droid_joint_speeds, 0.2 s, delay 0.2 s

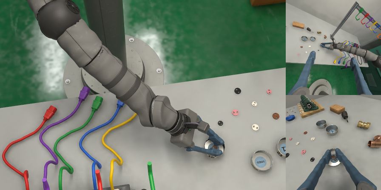R joints 87 -10 -143 47 20 14 -87, 704 183 25, 39 66 -64, 87 -50 0, 15. L joints 14 72 26 142 -114 92 20, 418 280 392, 67 -46 -59, -27 -89 38, 124. Camera 973 -122 1154, -39 12 -91, 27 96 0

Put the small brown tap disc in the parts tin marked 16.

[0.23, 0.23, 0.28, 0.43, -0.49, -0.18, 0.42, 0.91, 0.01, 0.01, -0.01, 0.00, 0.00, -0.01, 0.01, 0.00]
